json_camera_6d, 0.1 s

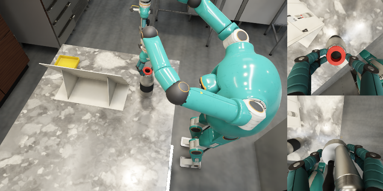R 1 -399 1168, -4 57 82, 5 -82 57, 59, tips 0 -37 145, 12 37 146, -12 40 146. L 19 -135 1050, -2 56 83, 88 -39 28, 44, tips 0 34 146, 12 -27 147, -12 -27 147. Base. Camera 1912, 2 -57 -82
{"right": {"position": [0.001, -0.399, 1.168], "rotation": [-0.998, -0.066, 0.000, 0.054, -0.820, 0.570], "gripper": 0.059, "thumb": [0.000, -0.037, 0.145], "index": [0.012, 0.037, 0.146], "middle": [-0.012, 0.040, 0.146]}, "left": {"position": [0.019, -0.135, 1.050], "rotation": [-0.479, -0.734, 0.482, 0.877, -0.386, 0.285], "gripper": 0.044, "thumb": [0.000, 0.034, 0.146], "index": [0.012, -0.027, 0.147], "middle": [-0.012, -0.027, 0.147]}, "base": [0.000, 0.000, 0.000]}

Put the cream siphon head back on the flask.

{"right": {"position": [0.001, -0.400, 1.168], "rotation": [-0.998, -0.065, 0.000, 0.054, -0.820, 0.570], "gripper": 0.044, "thumb": [0.000, -0.002, 0.132], "index": [0.012, 0.008, 0.139], "middle": [-0.012, 0.013, 0.140]}, "left": {"position": [0.019, -0.133, 1.052], "rotation": [-0.479, -0.733, 0.483, 0.878, -0.386, 0.285], "gripper": 0.040, "thumb": [0.000, 0.032, 0.146], "index": [0.012, -0.025, 0.147], "middle": [-0.012, -0.025, 0.146]}, "base": [0.000, 0.000, 0.000]}
